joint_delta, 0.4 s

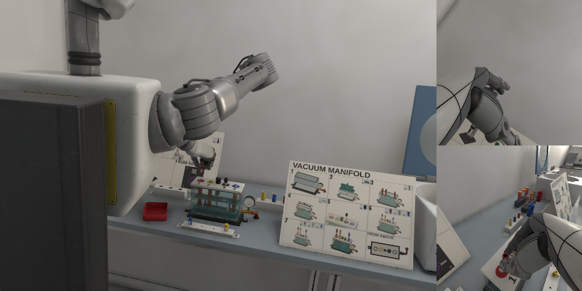R joints 98 46 -107 121 -122 94 8, 552 -190 1001, 50 10 -86, 20 -98 0, 1, tips 16 37 134, 18 62 135, 7 47 72, -11 45 64. L joints 24 36 -31 135 -12 -48 117, 599 101 1222, 54 -83 -16, -81 -45 -38, 104, tips 9 10 133, 25 -112 135, 7 -113 135, -11 -113 131. Torso joints 777. Base. Camera -620 -364 1416, 96 10 -27, 12 -99 7

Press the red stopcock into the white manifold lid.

R494487490484489488507499t501506498i501494498m500500500r500500500 L501501500501502498500500 T499 B500500500
